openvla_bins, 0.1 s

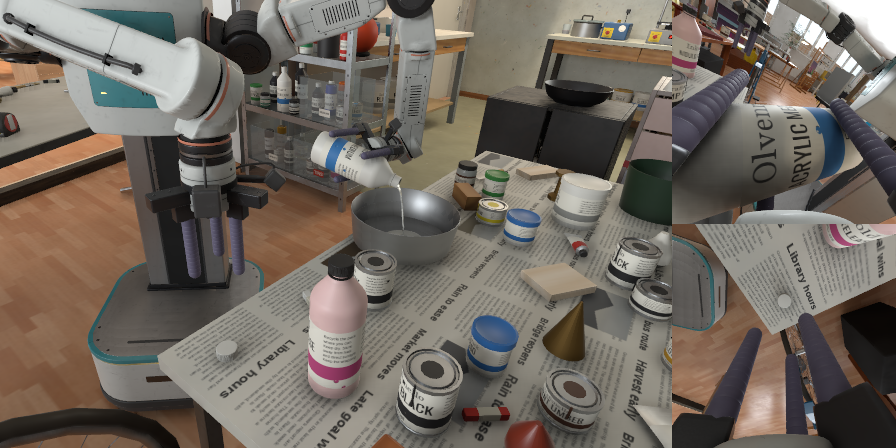R -169 54 604, -5 88 48, 94 20 -27, 52. L 21 -157 985, -70 23 -68, -45 -88 15, 107. Camera 1157, 5 -88 -48

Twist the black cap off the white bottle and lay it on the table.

128 128 128 128 128 128 114 128 128 128 128 128 128 215
